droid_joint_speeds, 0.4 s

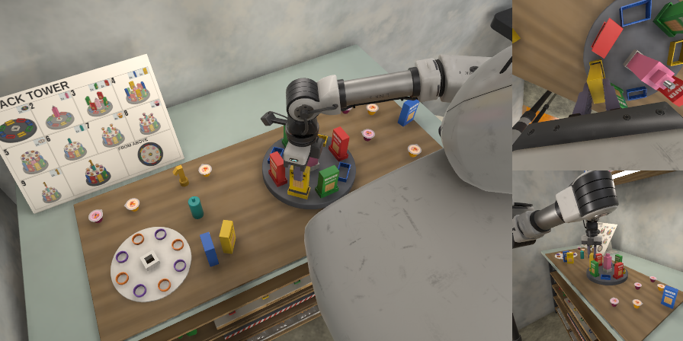R joints 69 108 -87 134 -74 80 19, 581 -3 120, 0 0 -100, 71 -71 0, 21. Torso joints 603. Base. Camera 82 297 862, 58 -22 -78, -42 -91 -6

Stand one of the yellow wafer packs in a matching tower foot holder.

[-0.02, -0.04, -0.10, 0.02, -0.10, -0.05, 0.02, 0.85, 0.000, 0.000, 0.000, 0.000]
